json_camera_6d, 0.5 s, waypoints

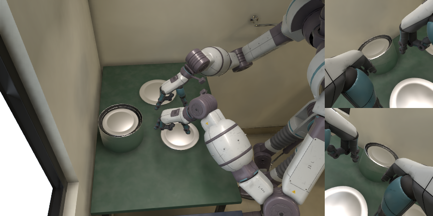R 40 -11 1392, -1 77 64, -99 9 -12, 84, tips 22 -14 152, 21 127 154, 9 54 93. L 41 92 1295, 0 59 81, 99 12 -9, 84, tips 21 13 152, 22 -128 153, 9 -54 93. Base. Camera 1141, 0 -69 -72
{"right": {"position": [0.040, -0.011, 1.392], "rotation": [0.151, 0.632, -0.760, -0.989, 0.089, -0.122], "gripper": 0.084, "thumb": [0.022, -0.014, 0.152], "index": [0.021, 0.127, 0.154], "middle": [0.009, 0.054, 0.093]}, "left": {"position": [0.041, 0.092, 1.295], "rotation": [0.154, -0.799, 0.581, 0.988, 0.124, -0.092], "gripper": 0.084, "thumb": [0.021, 0.013, 0.152], "index": [0.022, -0.128, 0.153], "middle": [0.009, -0.054, 0.093]}, "base": [0.000, 0.000, 0.000]}

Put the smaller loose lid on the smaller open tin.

{"right": {"position": [0.073, 0.043, 1.458], "rotation": [0.135, 0.642, -0.755, -0.991, 0.087, -0.103], "gripper": 0.084, "thumb": [0.022, -0.014, 0.152], "index": [0.021, 0.129, 0.153], "middle": [0.009, 0.054, 0.093]}, "left": {"position": [0.073, 0.153, 1.353], "rotation": [0.155, -0.791, 0.592, 0.988, 0.118, -0.101], "gripper": 0.084, "thumb": [0.021, 0.014, 0.152], "index": [0.022, -0.130, 0.153], "middle": [0.009, -0.054, 0.093]}, "base": [0.000, 0.000, 0.000]}
